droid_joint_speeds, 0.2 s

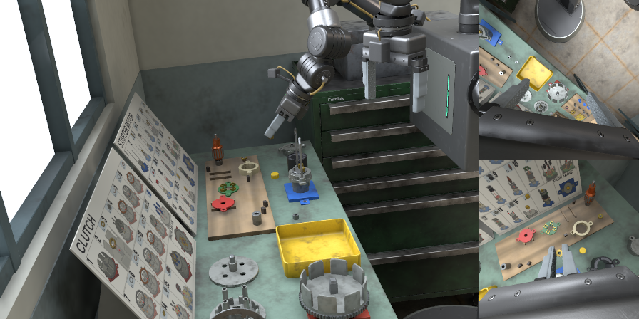R joints 131 5 -125 129 -69 -13 43, 517 -149 968, 59 -17 -79, -28 -96 0, 13. L joints 162 41 -113 130 -78 58 -157, 319 271 1160, 0 0 -100, -47 88 0, 110. Torso joints 636. Base. Camera 637 1266 1490, -2 -92 -39, -99 6 -10

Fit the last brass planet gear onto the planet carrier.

[0.20, -0.10, 0.28, 0.49, 0.16, -0.20, -0.16, 1.00, 0.01, 0.01, 0.00, 0.00, -0.01, 0.00, -0.01, 0.00, 0.000, 0.000, 0.000, 0.00]
